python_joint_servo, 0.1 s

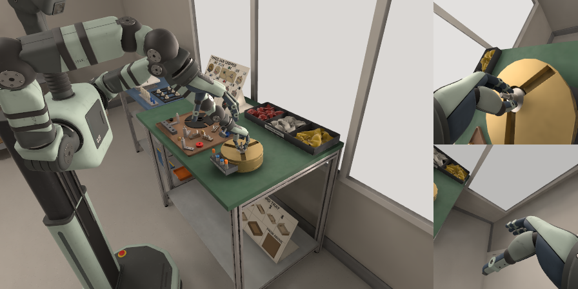R joints 168 24 26 92 45 -36 -29, 525 -251 458, 0 0 -100, 100 0 0, 81, tips 13 -10 103, 18 89 104, 3 89 105, -11 90 102. L joints 116 -11 -3 81 4 1 17, 641 164 82, 1 0 -100, -99 -13 -1, 11, tips 12 -26 104, 20 -50 105, 5 -50 106, -8 -36 46. Torso joints 797. Base. Camera 515 -851 762, 1 84 -54, 100 -6 -7
right.servo_j([2.939, 0.421, 0.454, 1.606, 0.781, -0.621, -0.508])
right.gripper.move(0.081)
right.move_thumb(0.013, -0.010, 0.103)
right.move_index(0.018, 0.089, 0.104)
right.move_middle(0.003, 0.089, 0.105)
right.move_ring(-0.011, 0.090, 0.102)
left.servo_j([2.027, -0.189, -0.049, 1.413, 0.070, 0.021, 0.303])
left.gripper.move(0.011)
left.move_thumb(0.012, -0.026, 0.104)
left.move_index(0.020, -0.050, 0.105)
left.move_middle(0.005, -0.050, 0.106)
left.move_ring(-0.008, -0.036, 0.046)
torso.move(0.797)
base.move(0.000, 0.000, 0.000)

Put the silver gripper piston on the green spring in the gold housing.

right.servo_j([2.938, 0.420, 0.454, 1.606, 0.781, -0.621, -0.507])
left.servo_j([2.027, -0.187, -0.050, 1.414, 0.069, 0.021, 0.302])
left.gripper.move(0.000)
left.move_thumb(0.013, -0.032, 0.103)
left.move_index(0.019, -0.046, 0.104)
left.move_middle(0.005, -0.047, 0.105)
